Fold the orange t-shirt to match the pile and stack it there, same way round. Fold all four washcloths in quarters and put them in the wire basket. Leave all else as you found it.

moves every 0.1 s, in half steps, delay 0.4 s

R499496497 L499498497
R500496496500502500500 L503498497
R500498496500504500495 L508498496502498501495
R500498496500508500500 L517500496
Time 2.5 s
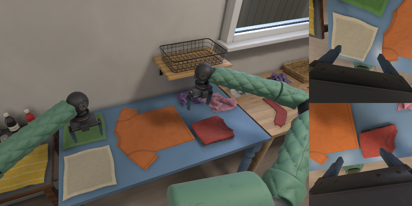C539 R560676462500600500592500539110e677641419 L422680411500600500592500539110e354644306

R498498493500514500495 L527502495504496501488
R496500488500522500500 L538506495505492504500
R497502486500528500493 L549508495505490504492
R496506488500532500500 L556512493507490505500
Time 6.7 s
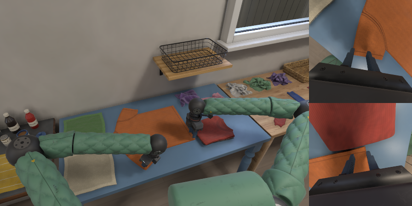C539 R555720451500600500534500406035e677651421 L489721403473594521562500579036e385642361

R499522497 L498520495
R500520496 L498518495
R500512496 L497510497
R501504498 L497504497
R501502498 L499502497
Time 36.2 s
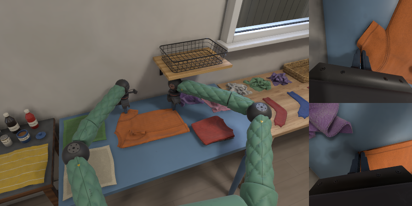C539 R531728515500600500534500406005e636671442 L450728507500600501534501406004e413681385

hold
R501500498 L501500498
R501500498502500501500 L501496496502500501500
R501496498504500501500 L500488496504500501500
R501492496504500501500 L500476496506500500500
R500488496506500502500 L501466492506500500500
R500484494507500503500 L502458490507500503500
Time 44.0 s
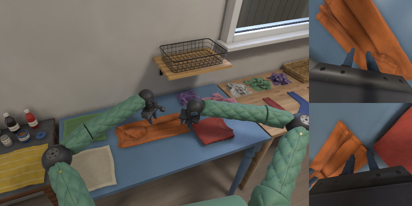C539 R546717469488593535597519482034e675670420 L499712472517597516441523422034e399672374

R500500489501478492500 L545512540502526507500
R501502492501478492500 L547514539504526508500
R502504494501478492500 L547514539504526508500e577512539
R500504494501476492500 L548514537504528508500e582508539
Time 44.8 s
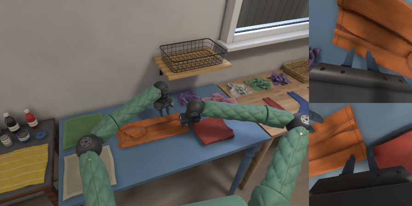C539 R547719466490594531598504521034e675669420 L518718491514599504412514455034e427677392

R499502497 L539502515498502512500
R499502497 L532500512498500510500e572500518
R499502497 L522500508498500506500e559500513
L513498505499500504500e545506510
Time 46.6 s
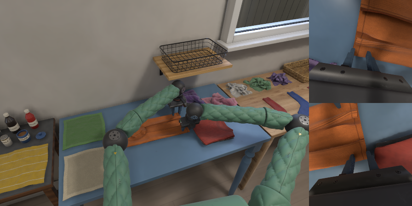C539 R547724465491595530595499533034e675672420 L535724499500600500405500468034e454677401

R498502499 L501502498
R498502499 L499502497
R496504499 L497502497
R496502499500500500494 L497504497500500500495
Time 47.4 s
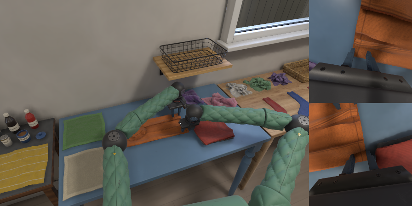C539 R547727466490595530595499533034e675673421 L535727499500600500405500468034e454679401

R495502496 L493504495
R494504498501500498495 L493502495500500500494
R493504497 L491502495
R493504495500500500496 L491502495500500500496
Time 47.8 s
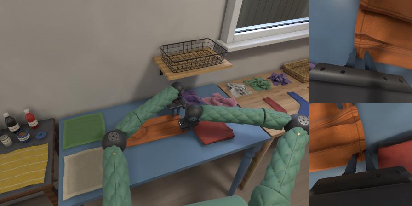C539 R546727465490595530595500533016e674673421 L534727499500600500405500468017e453679401

R495502496
R497502497 L494502498500500500495
R497504497
hold
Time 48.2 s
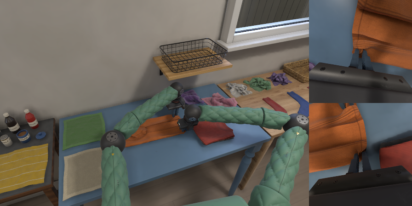C539 R545727465490595530595499533005e673672422 L533727498500600500405500468005e452679400

L497502497
hold
L497504497
hold
hold
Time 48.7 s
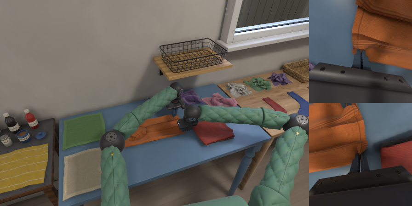C539 R544727465490595530595500533005e673672422 L532727498500600500405500468002e451679400

L499502497
hold
hold
hold
hold
R499502497 L497504497
hold
R499504497 L497502497
hold
hold
hold
hold
L499504497
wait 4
L497502497
hold
hold
L499504497
hold
hold
L499502497
hold
hold
L499504497
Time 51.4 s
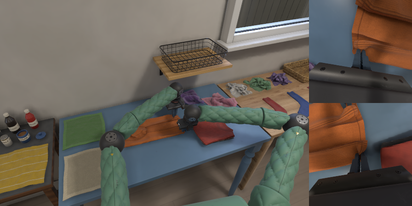C539 R544727465490595530595500533005e673672422 L532727498500600500405500468002e451679400

hold
hold
hold
hold
hold
L499502497
hold
hold
L499504497
hold
hold
hold
hold
hold
L499502497
hold
L499504497
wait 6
R499504497501500496500 L499502497501500498500
R499504497502500494500 L497502497501500496500
R497502497502500490500 L497500497503500491500
R497500497503500486500 L497498497505500487500
R497496497504500482495 L496494499507500481500
R497490497508500479500 L497488497508500479500
R495486496508500478500 L495484496508500478500
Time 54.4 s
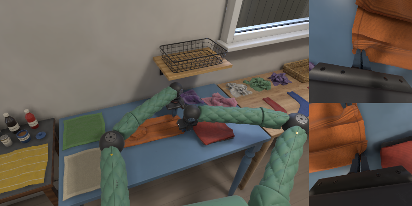C539 R544727465492595531595498533005e672672423 L532727498501600501405501468002e450680400

R495480496509500476500 L495480496509500476500
R495476496509500476500 L495478496509500476500e465526491
R493474495509500476500 L494474493509500476500
R491472495508500478500e445464516 L491470495508500478500
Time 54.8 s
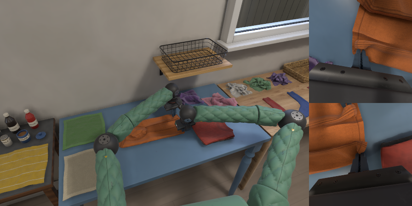C539 R544726465503594534593486532003e666668426 L532726498513599505406514468002e443683399

R489468494508500478500 L489468494506500477500
R486462493508500478500 L488464493506500477500
R484458492508502478500 L484460492508500478500
R476452489507502481500e442454506 L476450489507500481500
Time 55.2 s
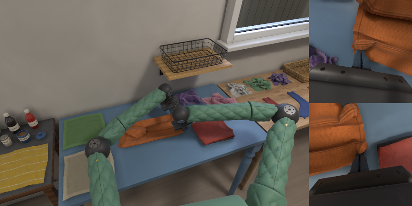C539 R543722465519590540589467531003e657661429 L530722497530595511410532470002e432687396

R471444487505500487500e441432493 L471444487506500485500
R463438484504500489500e435420485 L465438485505500487500
R459440483504500489500e429416480 L459440483504500489500
R456448481503500491500e433436486 L456448481503500493500
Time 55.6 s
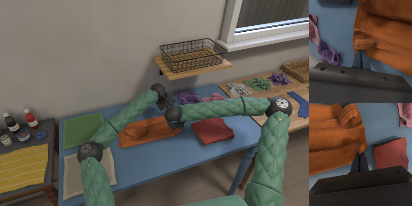C539 R540715464533583545583452528003e646652431 L528715496545588516417548472002e423691392

R452452480e442464495 L454452481
R448458480e437466496 L449456481501500498500
R446462480501500498500e432448483 L448462480
R443466477e425452483 L443466477501502498500
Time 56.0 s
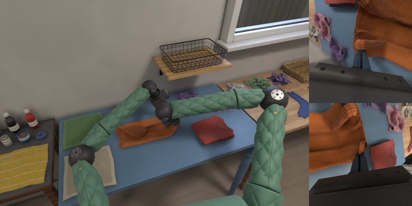C539 R533703461541578547578443527003e633635427 L520703494553582519422557473002e415691388

R441472476501500498500e429474495 L441472474501502498500
R440482478501500498500e430490506 L439480475501500496500
R438486477501500498500e427494507 L438486477
R436490476501498498500e425496506 L438490477
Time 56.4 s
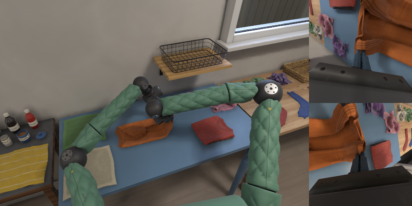C539 R522695458543577548577441526003e621623423 L510695491555581520423558474002e408688383

R437494474501498498500e418480491 L437490474501500498500
R437500474501500498500e412470478 L437498474
R435504474501500498500e414482485 L437506474501500498500
R438510477501500498500e419502500 L439512475
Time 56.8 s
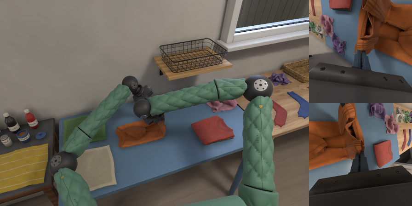C539 R509690453544576548576440526003e608618422 L497691486556580520424560474002e399689377

R442516478501500498500e423514507 L440516478501500498500
R444520479e427518507 L444520479
R444524477503500499500 L444522479501500498500
R448530479 L448528479e469532467
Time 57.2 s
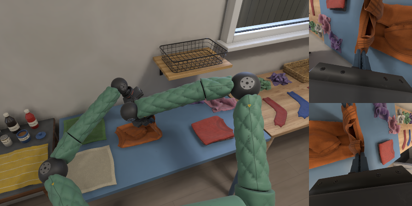C539 R495691448545575549575439526003e592612418 L483690481557579520425561474002e390691370

R450534479 L450534479501500498500e473534471
R454540481501500498500 L453538483e473536469
R457544484 L457542484501502498500e476536474
R463544486 L463544484
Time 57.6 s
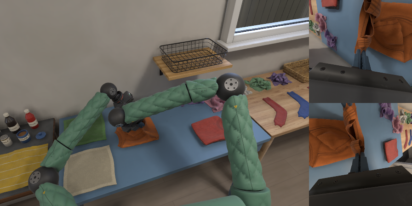C539 R482695444546574549574437525003e577613417 L470695477558579521426562475002e381696362

R467546486501498498500 L465546485499500497500
R473540488 L473542488
R478540490501500498500 L478538490501500498500
R486534493 L486534493
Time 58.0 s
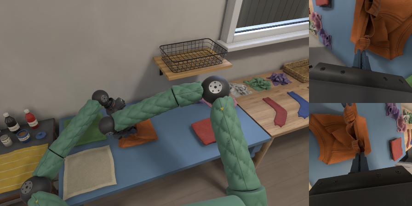C539 R472704440547573550573436525003e564617418 L460704473559578521426563475002e375701354

R489530494e467526507 L487528495
R493524495e473522505 L493524495
R495518496 L495518496
R497510497 L499512497e500506500
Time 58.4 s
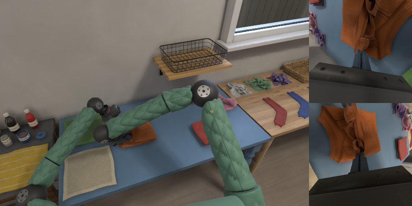C539 R465714438548572550572435525003e554622419 L453714470561577521427564475002e371708349

R498504499 L500504500e502506501
L501498498
R503498499
hold
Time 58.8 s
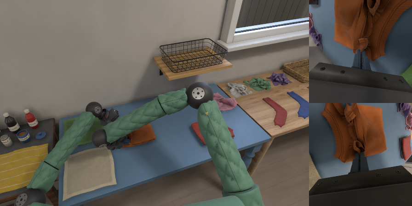C539 R463720437548572550572435525003e550625420 L450719469561577521427564475002e369712347

hold
hold
hold
R504496500 L504496500
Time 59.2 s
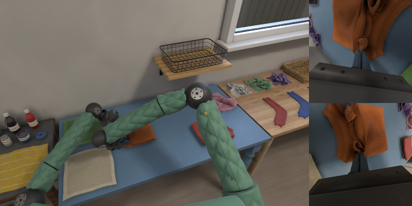C539 R462721437548572550572435525003e549625420 L450721469561577521427564475002e369711346

L506496502
R504498500
L504498500
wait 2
R503496499
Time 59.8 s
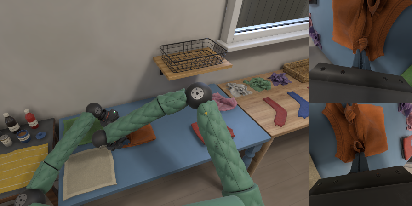C539 R462721437548572550572435525003e550625420 L450721470561577521427564475002e369711346

L501496498
R499496497 L499496497
R495498496 L495496496
R491498495 L491496495
R489496494500500500510 L489498496500500500510
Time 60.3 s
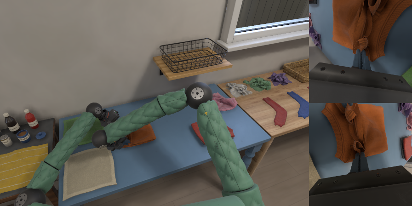C539 R463721437548572550572435525003e550625420 L450721470561577521427564475002e369712346

R489496494500500500504 L489498496500500500504
R489496496500500500511 L489496494500500500508
R489494496 L489492494
R489492494500500500509 L489492494502500501515
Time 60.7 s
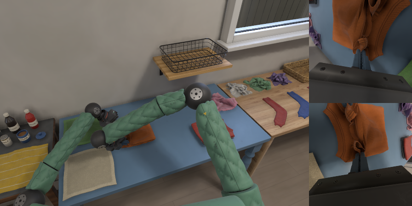C539 R461721436548572550572435525003e549626420 L449721469561577521427564475002e369712346

R489492494 L489492494
R488496493 L488494493500500500500
R484498492 L483496494
R480498490500500500503 L479498492500500500504e496500494
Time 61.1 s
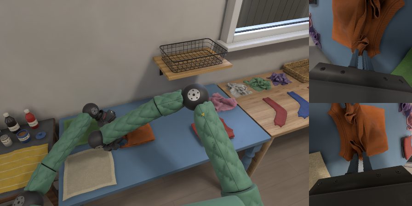C539 R458721435548572550572435525019e546626419 L446720468561577521428564475018e368712344

R478496490 L478498490
R478496490499500502500 L478494490
R482494491499500504500 L482494491499500502500
R485490494498500506505 L486492493498500506505
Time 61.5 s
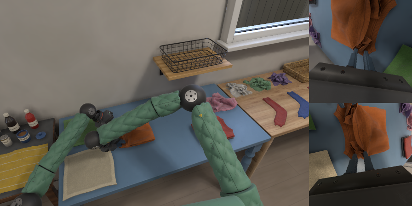C539 R454720434548572550572435525022e543627418 L442720467561576521428564476022e367712342

R487480495497500507500 L488480493497500507500
R488470493497500509500e496500499 L488468493497500509500
R489464494496502511500 L489464494497500509500
R493464495496502511506 L493466495496500511506
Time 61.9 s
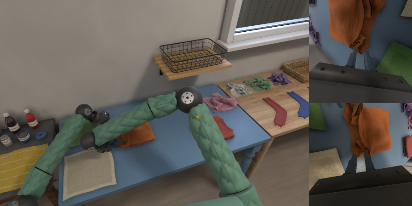C539 R450720432547573549573436525027e540628417 L437720465560577521427564475027e365711339

R503474499495500513500 L502472501495500513500
R513478505494500515505 L515476506494500515504
R530480511494500517500 L531480509494500517500
R543480516495500519504 L544482514493500519505e532464546
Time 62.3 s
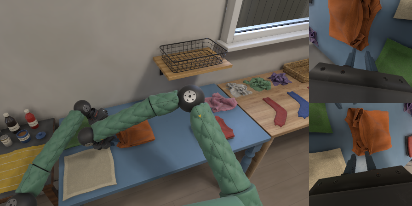C539 R447714431542578547577442526033e541626416 L434714464555581519423558474033e365707340

R556482521495500519500e580504532 L559482520495500519500
R564484524494500517505e584504533 L564482522495500519504
R564484524494500517500e586508532 L566486524494500517500
R564490524493500519503e591518532 L567492525494500517504
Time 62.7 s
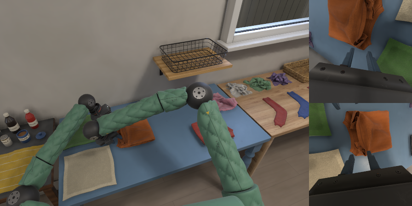C539 R449710432535583544582451528038e550625420 L437710465547587516418550472037e368700345

R560492522493500519500e588522528 L562494523493500519500
R557496519494500517500e584524527 L559494520495500519500
R555502518494500515500e576528524 L556502516496500518500
R555506518494500515500e578532525 L555504518494498515500
